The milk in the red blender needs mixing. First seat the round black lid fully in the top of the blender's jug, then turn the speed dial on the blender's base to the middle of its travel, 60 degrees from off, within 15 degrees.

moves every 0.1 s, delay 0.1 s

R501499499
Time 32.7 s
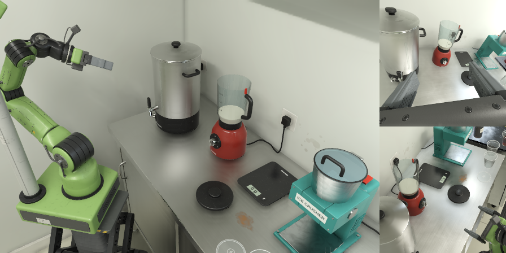C536 R429626515589542521537463415094e340642492

R505497496503500501500
R511494493506499502500
R519491488511498503500
R526489485515497504496
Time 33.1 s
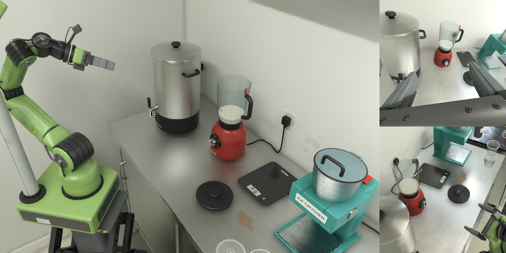C536 R431625514588542524539469413094e341641492

R531488482518497504500
R534489480518498505494
R537491479519499505500e522468491
R540493478519500506494e526467490
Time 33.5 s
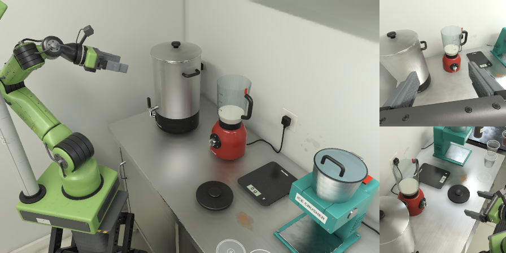C536 R444621506584540538543494410088e346629488

R544498478518501506500e530466489
R548505477517502507500e535466488
R550512478515504507500e538469490
R550518479513505507496e539473490
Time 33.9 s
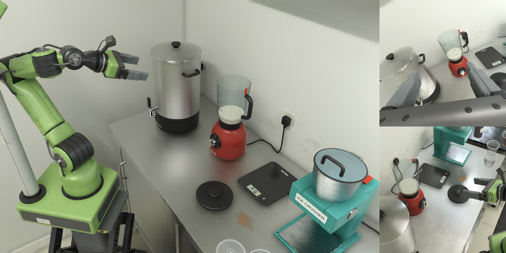C536 R460620498581537546542519411085e359614483

R548523481511506507500e540476489
R546528483509507508500e540478488
R544532484507507507500e540481486
R542535485505507507497e540484484
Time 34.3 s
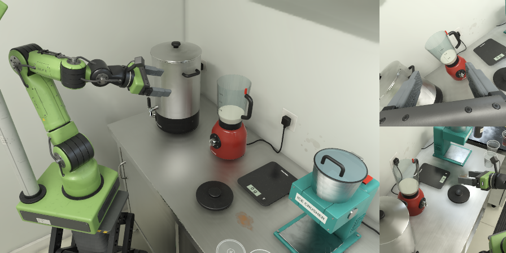C536 R483632490580539545530539413081e377604478

R540539486504508507500
R538541487503508507500
R535544488501508507500
R532546488499508506497
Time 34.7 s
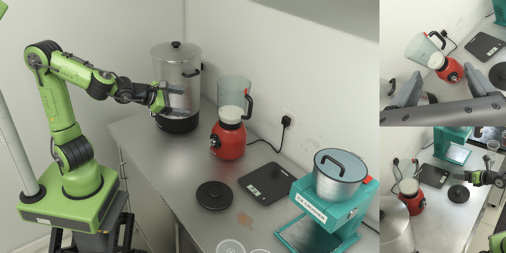C536 R497646485581544540518546413078e394597469

R529548488498508506500
R526549488497508506500
R524549488495507505500
R522550488493507505496
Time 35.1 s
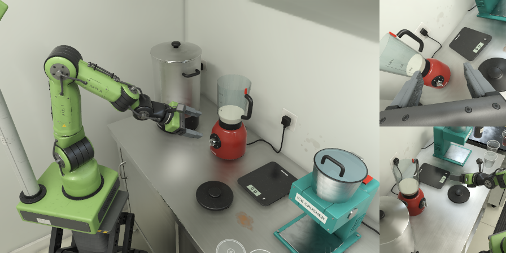C536 R511669479580553529502545411075e413596454

R519552487492506505500e556519478
R516553486490506504500e556523486
R514552483488505503500
R513551481486504502496
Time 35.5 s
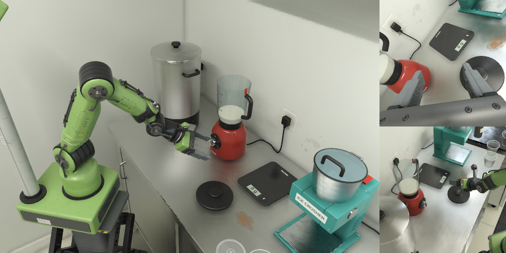C536 R519689474578560517493536407071e437604444

R512550480484503501500
R510550479482502501500
R509543481483501500500
R507532484486500500500
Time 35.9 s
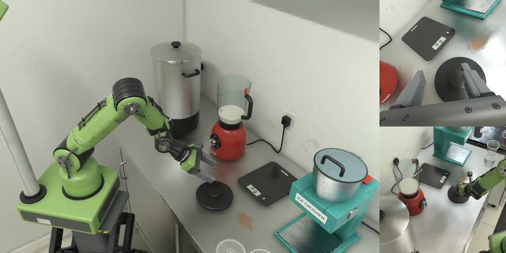C536 R524714465577564498488511401067e458617447

R503518489491500500500
R501506495
hold
hold
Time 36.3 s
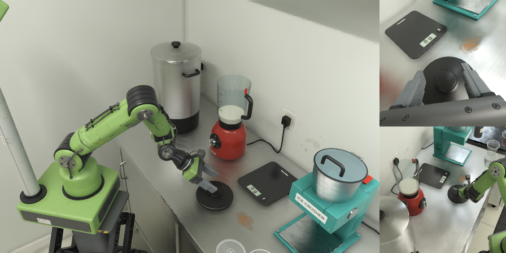C536 R526721461577563492489501401067e466625451

R499499500499500500500
Re501502499
hold
hold
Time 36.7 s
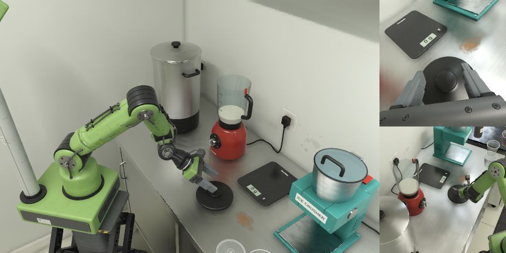C536 R526721461577563491489500401067e466626451

R502507499
R505515498
R505520498
R503519498
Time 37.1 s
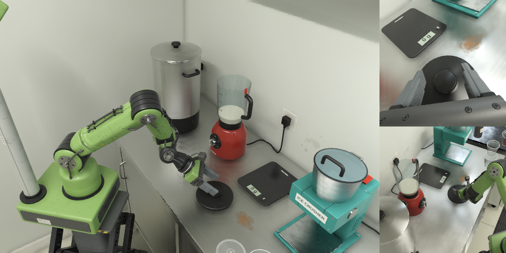C536 R527725461577563491489500401067e468629450

R501516499
R500512499
R499507500
hold
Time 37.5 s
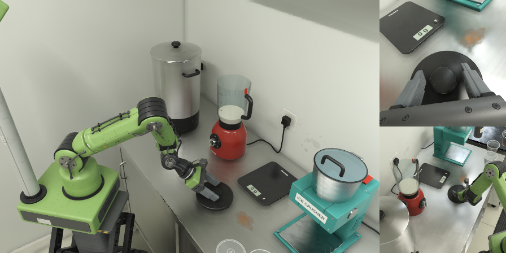C536 R528732460577563491489500401067e472635450

hold
R499498499501500500470
hold
hold
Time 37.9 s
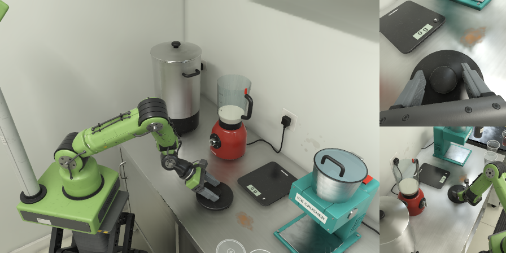C536 R528732460577563491489500401066e473636450

R500499500
hold
hold
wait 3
R499486500
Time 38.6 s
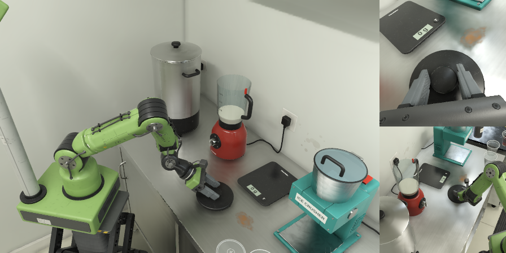C536 R528732460577563491489501401050e473636450

R499472501e486478498
R500458505e478468498
R502450510500499499500
R503447515500498499500
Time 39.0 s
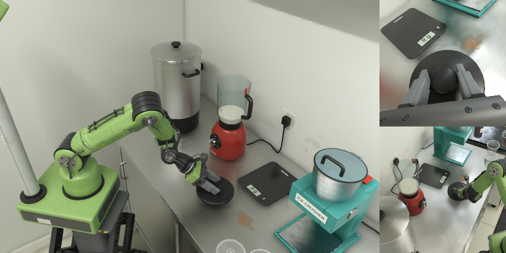C536 R528725461577563491488500401050e467628449

R504447519500498500500
R505447521500498500500
R506447521500498500500e470477505
R505448521500498500500e473481504
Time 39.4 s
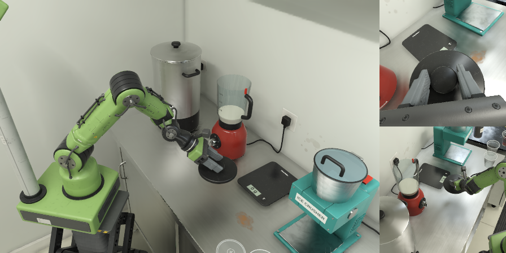C536 R530701469577563493491500400050e454613452

R505448520500498500500
R505448520500497499500
R506448520
R506449520500498500500
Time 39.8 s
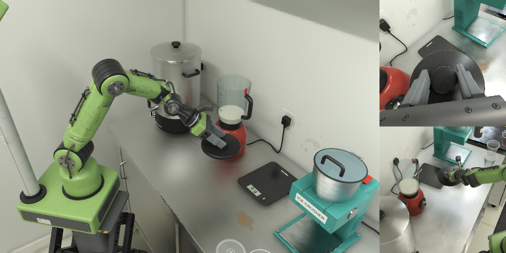C536 R532682476577563495494500400050e443606454

R505451520500498500500e481492520
R505451519500498500500e478492529
R505450520500498499500e480495530
R506451524500497499500e488499529
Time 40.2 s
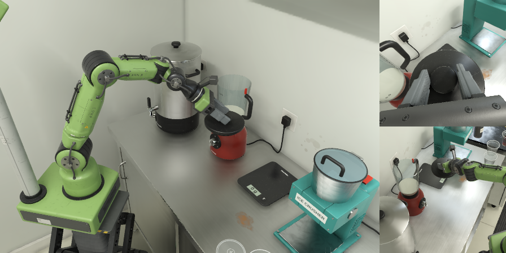C536 R535661485577564498497500400050e435603462

R508455529500496499500e497504528
R510465537500494499500e506509527
R513477545500492499500e514514526
R515488551500490499500e520518527
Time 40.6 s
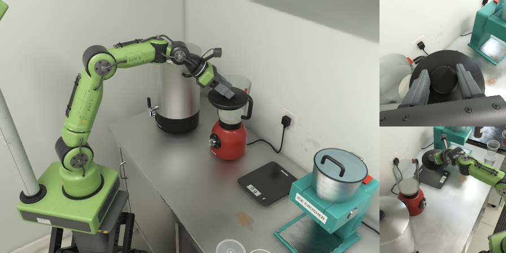C536 R538641499577563503504500400050e433604474

R515496554501489499500e522520527
R514501553501489499500e523523527
R513501552501490500500e527529525
R511501543500491500500
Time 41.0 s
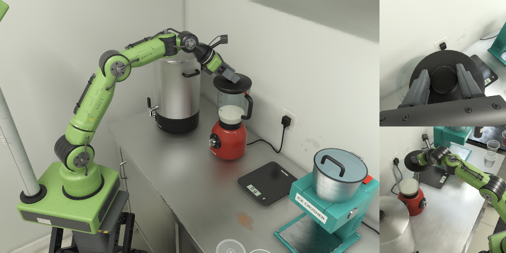C536 R545639521576563514518500402050e442613486

R509500531500493499500
R505499517501496499500
hold
R499498499
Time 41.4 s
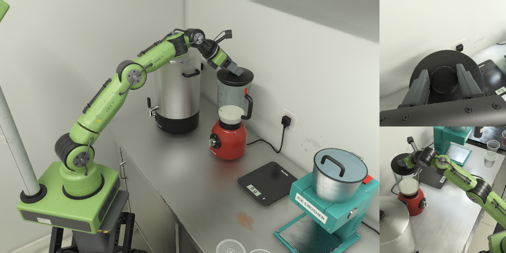C536 R548640535575563521528499404050e451623491

hold
hold
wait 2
R498497498
hold
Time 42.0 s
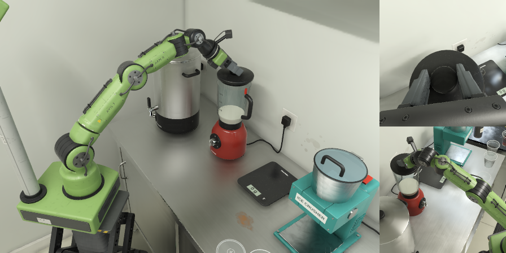C536 R549640536575563522528500404050e452623491

R498497498
hold
hold
R499504499
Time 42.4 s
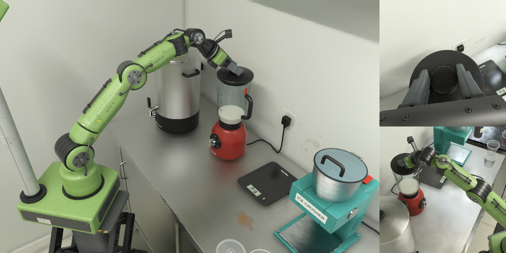C536 R548639536575563522528500404050e451623491

R499510500
R498512500
R498511499
R498509498
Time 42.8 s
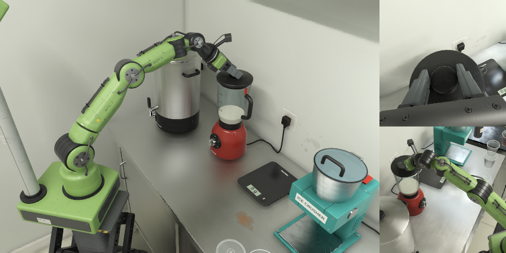C536 R548644536575563522528500404050e450622492

R499508498
hold
R499501499
hold
hold
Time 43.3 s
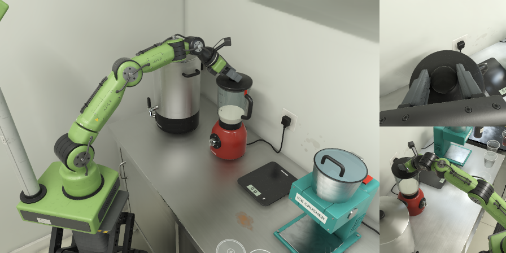C536 R548646536575563522528500404050e448620492

R499499499
R499498499500500500515
hold
hold
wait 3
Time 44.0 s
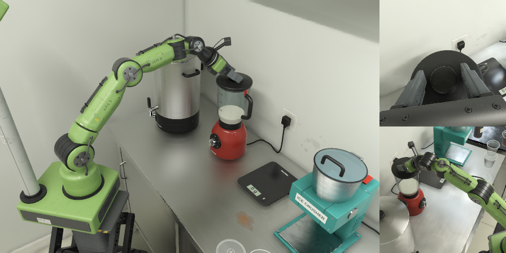C536 R548646536575563522528500404065e448620492

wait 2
R489494496
R477490493
R464490488501499498500e458470494
R456495483501499497496
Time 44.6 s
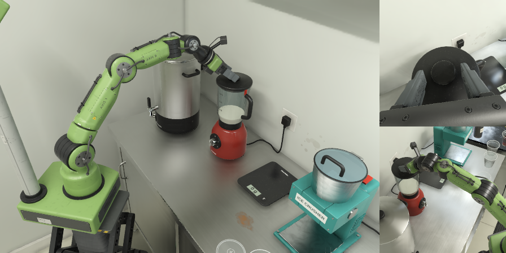C536 R543644534575562522528500404065e443616491

R452501479502500496500
R453507478502499495493
R459518479502499494500
R466528481502498493496
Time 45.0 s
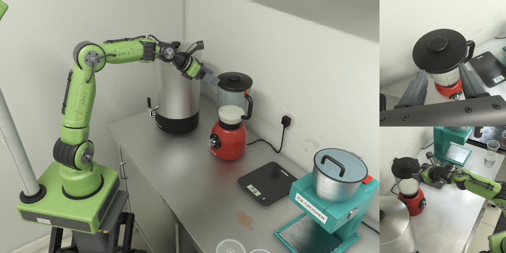C536 R525645528578557525530502405058e422603483

R479539486502498493500
R490546490502498494496
R499549494502498494500
R504549496503497494496
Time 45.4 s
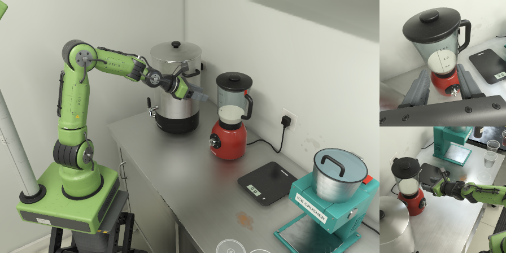C536 R515663521583547530533502406050e416600479

R505549497503497493500
R505549496503497493496
R505549497502495494500
R506549497502494494495
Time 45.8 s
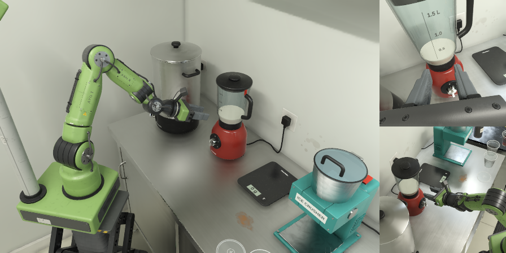C536 R517684520586537535537502407042e426609493

R506548497503493493500
R504545498503493494500
R502528497502496496500e524533516
Re500523521
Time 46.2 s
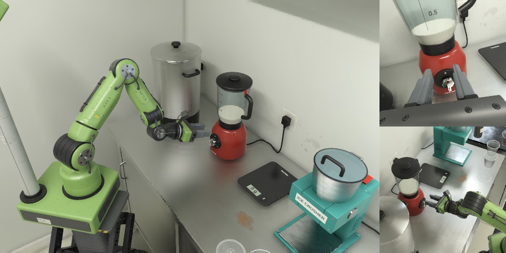C536 R520704519585529544546501411037e443626504

Re487517524
Re485519524
Re486522524
R501499498e484530529
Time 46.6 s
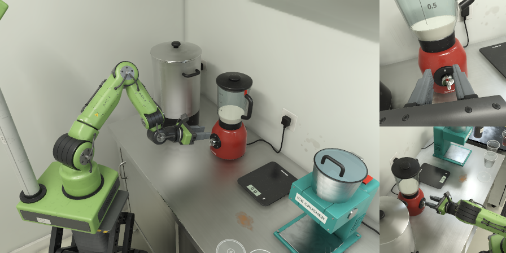C536 R519705520585528545546501411037e441633511

Re479542538
Re482537529
Re490532519
Re492534517
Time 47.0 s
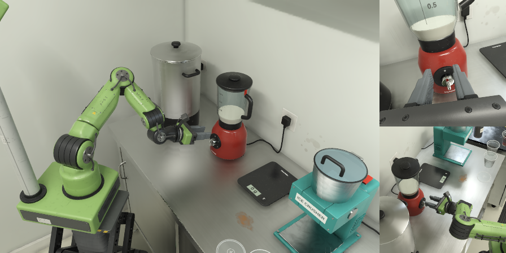C536 R520705520585529545546501411037e435645522

Re494537515
Re496538513
Re496540510
Re498540507
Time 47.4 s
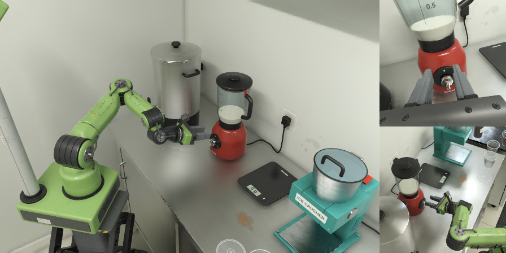C536 R520705519585529544546501411037e432660528

R500509499501498498495e507535501
R503528498502494496500e517535495
R504538497502493495492e523525490
R503533497502494496500e523511489
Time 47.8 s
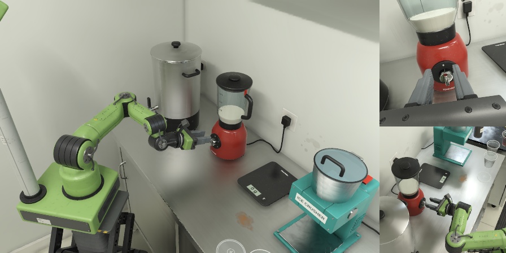C536 R520712519583525549551500414030e435676529

R501523498502496497500e516504491
Re507501496
R499501499
hold
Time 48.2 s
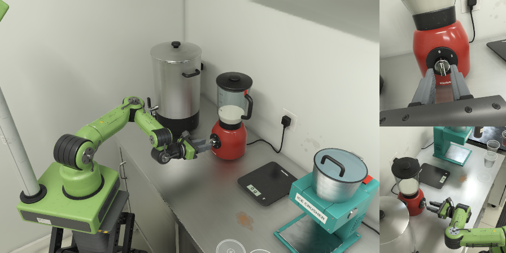C536 R521720519582520554555500416029e442679526

hold
hold
R504501500500500501496e509479495
R508501504e520460488
R509499505e521455483
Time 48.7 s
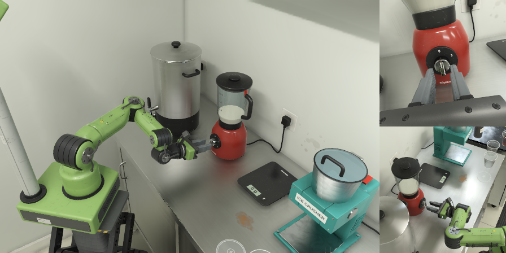C536 R521720519582521553555500416029e443677525

R507498505e517461484
R504497504e509476490
Re503490496
R499499500500500500500
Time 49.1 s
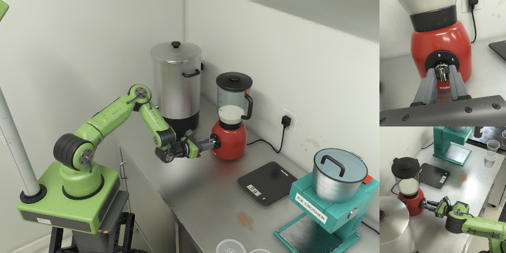C536 R525720521582521554555500416025e450661519

R499498499500500499474
hold
hold
hold
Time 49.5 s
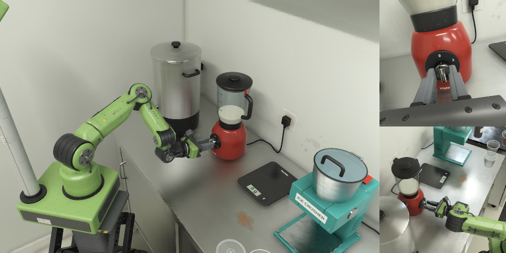C536 R525720521582520554555500416025e451660518

hold
hold
hold
hold
R500499499503500503500
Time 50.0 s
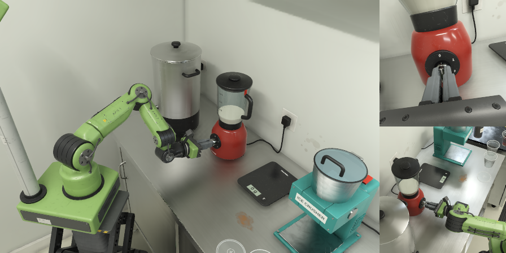C536 R525720521582520554555500416008e450661518

R500499499507500505500e489515511
R500499499512501508500
R500499499515501510500
R499499499517501511500
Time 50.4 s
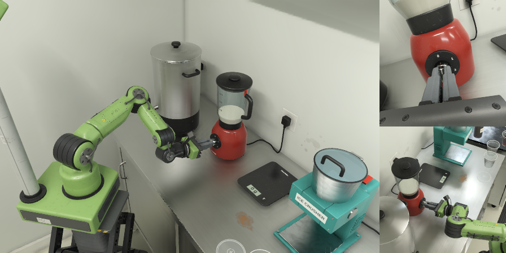C536 R525720521581521555553515417008e447665521

R499499499517501511500
R499499499517501511500
R499499499517501511500
R499499499517501511500
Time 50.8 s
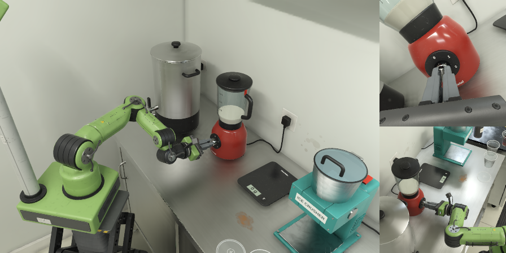C536 R525720521578520559547543423008e443678525

R499499499517501511500
R499499499517501511500
R499499499517501511500
R499499499517501511500
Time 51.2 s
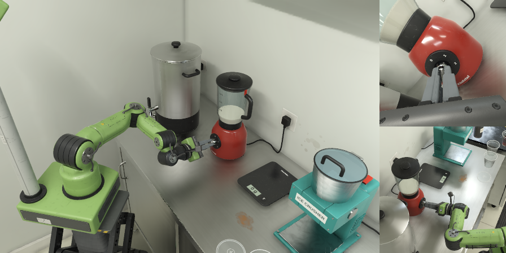C536 R525720521577517562537567436008e443686525

R499499499517501510500
R499499499514501509500
R499499499511501507500
R499499499506500504500
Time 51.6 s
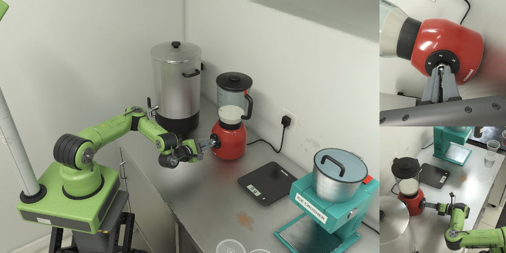C536 R525720521575514564526583451008e444689523

R499499499502500501500
hold
hold
R499499499500500500521
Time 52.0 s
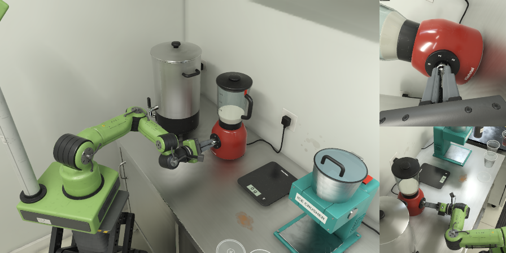C536 R525720521575513565523587456008e444690523

hold
hold
hold
hold
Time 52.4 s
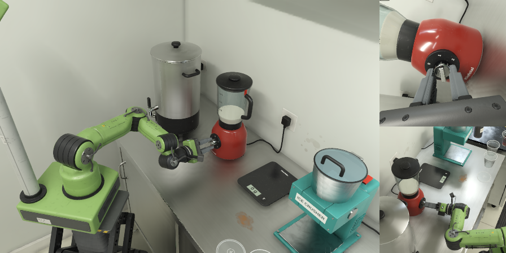C536 R525721521575514565523587456029e444690523

R493497495500501500500
R482495488499503501500
R472490482498506504500e462520513
R466484478496511507500e448513519
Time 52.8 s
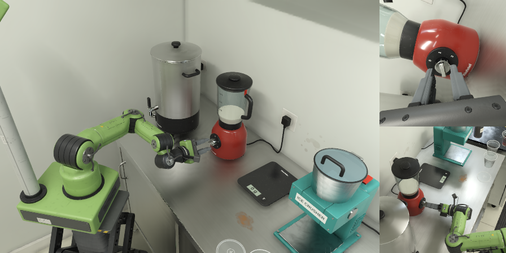C536 R520720518577516562520586454029e440694524

R467482478496513507500e446503518
R473483480497512506500e457489515
R484488487499508504500
R494493494500504502500
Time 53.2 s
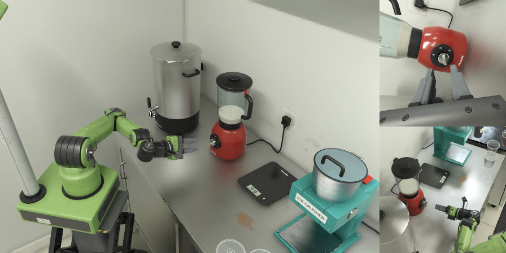C536 R508714510583526549504585447029e420696531

hold
hold
hold
hold
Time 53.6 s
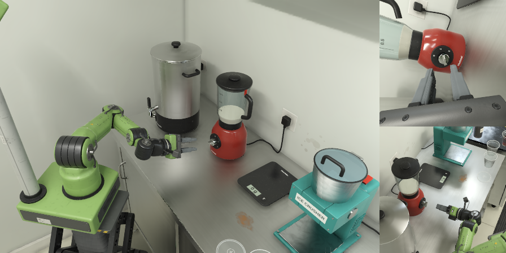C536 R507713510584527547502585447029e418693532

hold
hold
hold
hold
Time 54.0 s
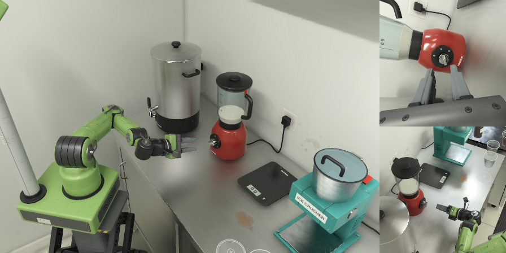C536 R507713510584527547502585447029e418693532

hold
hold
hold
hold
